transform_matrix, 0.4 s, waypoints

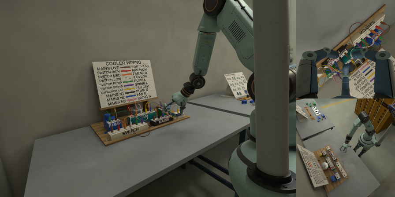R 485 3 944, 57 32 -76, 66 37 66, 37, tips 0 -26 132, 23 13 132, -23 13 133. Base. Camera -175 567 1227, 82 -53 -22, -55 -83 -6
matrix: -0.484 0.660 0.574 0.485 0.875 0.367 0.316 0.003 -0.002 0.656 -0.755 0.944; gripper: 0.037; thumb: 0.000 -0.026 0.132; index: 0.023 0.013 0.132; middle: -0.023 0.013 0.133
base: 0.000 0.000 0.000

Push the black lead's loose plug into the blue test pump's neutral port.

done
